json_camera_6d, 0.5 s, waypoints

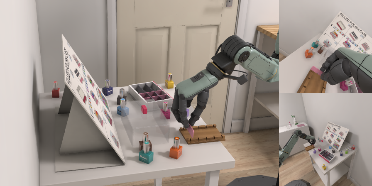R 151 88 1190, -9 91 40, -98 0 -22, 0, tips 19 46 149, 31 64 151, 8 65 150, -13 49 79. Base. Camera 632, 2 -91 -42
{"arm": {"position": [0.151, 0.088, 1.190], "rotation": [0.198, 0.412, -0.889, -0.976, -0.001, -0.218], "gripper": 0.000, "thumb": [0.019, 0.046, 0.149], "index": [0.031, 0.064, 0.151], "middle": [0.008, 0.065, 0.150], "ring": [-0.013, 0.049, 0.079]}, "base": [0.000, 0.000, 0.000]}

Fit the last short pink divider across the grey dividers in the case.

{"arm": {"position": [0.130, 0.020, 1.218], "rotation": [-0.072, 0.412, -0.908, -0.993, -0.113, 0.028], "gripper": 0.000, "thumb": [0.020, 0.060, 0.144], "index": [0.029, 0.059, 0.148], "middle": [0.008, 0.061, 0.147], "ring": [-0.013, 0.049, 0.073]}, "base": [0.000, 0.000, 0.000]}
